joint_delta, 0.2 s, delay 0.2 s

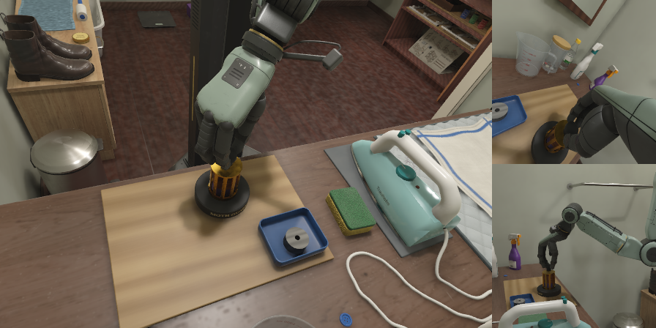R joints 37 1 120 -19 -90 29, 425 -322 141, 0 0 -100, 33 -95 0, 23, tips 20 35 148, 31 77 150, 8 78 149, -14 51 68. Torso joints 776. Camera 727 -541 532, -50 44 -74, 51 85 15

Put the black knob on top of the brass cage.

R422575407315331835485t501509498i499494498m500496499r500500500
